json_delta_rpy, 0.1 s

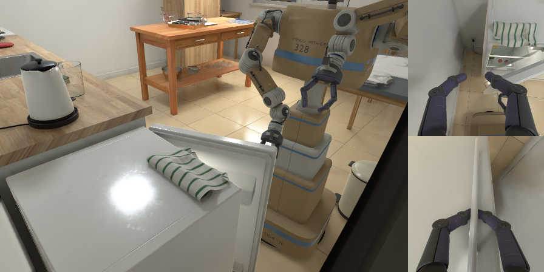R 470 3 731, 66 14 -74, -21 98 0, 0, tips 0 -10 143, 0 1 144. L 499 151 1052, 70 0 -71, 0 -100 0, 34, tips 0 25 146, 0 -25 147. Base. Camera 1361 381 1409, -67 -54 -51, -63 78 2

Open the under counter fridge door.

{"right": {"position": {"x": -0.4, "y": -0.1, "z": 0.3}}, "left": {"position": {"x": -0.6, "y": -0.1, "z": 0.3}}}
